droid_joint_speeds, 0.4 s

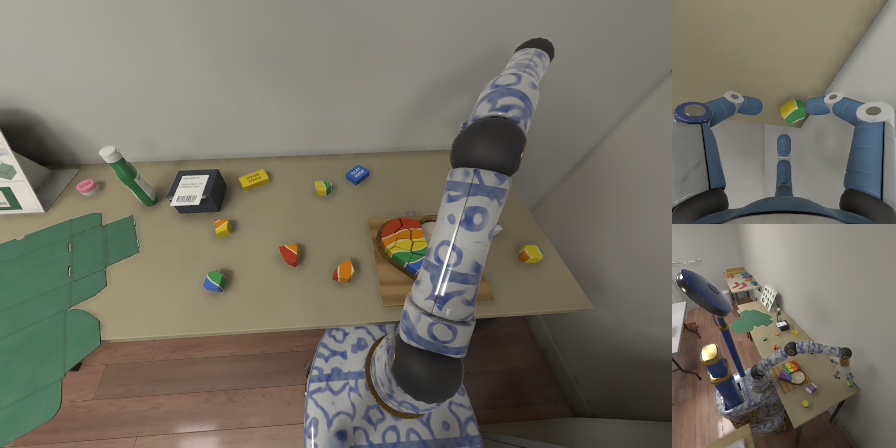R joints 18 43 -27 53 20 76 -28, 603 -314 77, 18 -11 -98, 96 -18 19, 52, tips 0 -34 135, 30 17 135, -29 17 135. Torso joints 243. Base. Camera 13 146 536, 59 -4 -81, -6 -100 0

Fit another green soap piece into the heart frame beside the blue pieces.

[0.36, 0.61, 0.09, -1.21, 0.10, 0.51, 0.10, 0.63, 0.000, 0.000, 0.000, 0.000, 0.000, 0.000, 0.000, 0.000, 0.000, 0.000, 0.000, 0.000, 0.000]
